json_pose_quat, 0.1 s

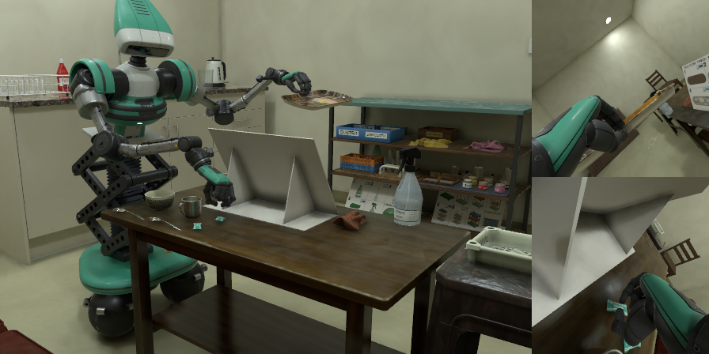R 730 -187 656, 5 -17 -98, 95 31 0, 3, tips 17 33 105, 19 58 107, 6 45 64, -10 42 57, -22 41 52. L 591 449 975, 67 -14 -73, -69 25 -68, 0, tips 15 -42 122, 18 -56 125, 4 -53 126, -12 -52 119, -27 -51 108. Base. Camera 1784 -1238 1092, -62 75 -22, 77 63 0
{"right": {"position": [0.730, -0.187, 0.656], "rotation": [0.072, 0.584, 0.807, -0.052], "gripper": 0.003, "thumb": [0.017, 0.033, 0.105], "index": [0.019, 0.058, 0.107], "middle": [0.006, 0.045, 0.064], "ring": [-0.010, 0.042, 0.057], "little": [-0.022, 0.041, 0.052]}, "left": {"position": [0.591, 0.449, 0.975], "rotation": [0.249, -0.549, 0.750, -0.274], "gripper": 0.000, "thumb": [0.015, -0.042, 0.122], "index": [0.018, -0.056, 0.125], "middle": [0.004, -0.053, 0.126], "ring": [-0.012, -0.052, 0.119], "little": [-0.027, -0.051, 0.108]}, "base": [0.000, 0.000, 0.000]}

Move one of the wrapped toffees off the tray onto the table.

{"right": {"position": [0.730, -0.188, 0.656], "gripper": 0.001, "thumb": [0.017, 0.034, 0.106], "index": [0.019, 0.057, 0.107], "middle": [0.006, 0.044, 0.074], "ring": [-0.010, 0.040, 0.066], "little": [-0.021, 0.039, 0.060]}, "left": {"rotation": [0.251, -0.548, 0.749, -0.275], "thumb": [0.016, -0.064, 0.112], "index": [0.020, -0.034, 0.115], "middle": [0.004, -0.047, 0.122], "ring": [-0.011, -0.049, 0.118], "little": [-0.027, -0.050, 0.109]}}
